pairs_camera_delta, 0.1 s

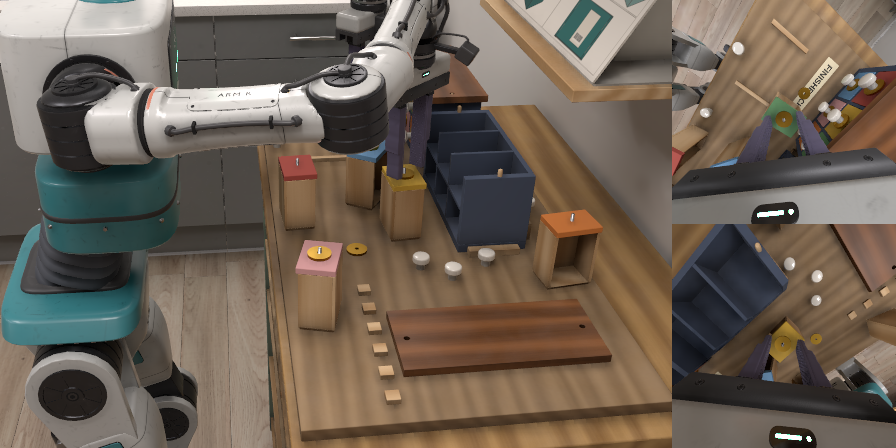R 108 -93 1302, -2 86 51, -66 37 -65, 46. L 54 -233 1548, -2 86 51, 60 -40 69, 46. Base. Camera 724, 2 -86 -51

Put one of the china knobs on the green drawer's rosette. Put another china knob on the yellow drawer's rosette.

R: position x=+9 y=-6 z=-24 rotation rx=+0.0 ry=-1.5 rz=-0.9 | L: position x=+0 y=-7 z=-4 | base forward=+0 left=+0 turn_left=+0.0
